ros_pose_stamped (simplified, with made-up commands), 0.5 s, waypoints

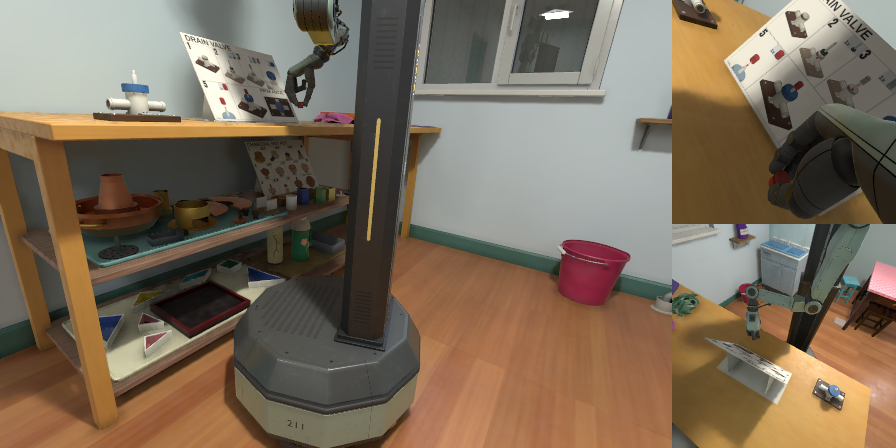R 232 -337 882, 0 -1 -100, 98 19 0, 12, tips 19 38 149, 31 67 151, 9 71 150, -14 49 72. Base. Camera -214 868 836, 22 -92 -31, -97 -25 5
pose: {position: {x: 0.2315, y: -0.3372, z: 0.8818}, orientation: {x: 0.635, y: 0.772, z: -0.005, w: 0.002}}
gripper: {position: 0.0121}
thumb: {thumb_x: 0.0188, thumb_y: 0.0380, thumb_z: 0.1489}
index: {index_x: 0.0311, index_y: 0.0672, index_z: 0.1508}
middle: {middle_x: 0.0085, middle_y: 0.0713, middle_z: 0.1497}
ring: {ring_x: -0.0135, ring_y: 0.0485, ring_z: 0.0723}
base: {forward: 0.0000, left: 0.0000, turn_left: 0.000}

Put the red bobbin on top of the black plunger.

pose: {position: {x: 0.2672, y: -0.2666, z: 0.9557}, orientation: {x: 0.557, y: 0.831, z: -0.001, w: 0.000}}
gripper: {position: 0.0000}
thumb: {thumb_x: 0.0210, thumb_y: 0.0491, thumb_z: 0.1467}
index: {index_x: 0.0300, index_y: 0.0592, index_z: 0.1480}
middle: {middle_x: 0.0075, middle_y: 0.0663, middle_z: 0.1477}
ring: {ring_x: -0.0135, ring_y: 0.0501, ring_z: 0.0683}
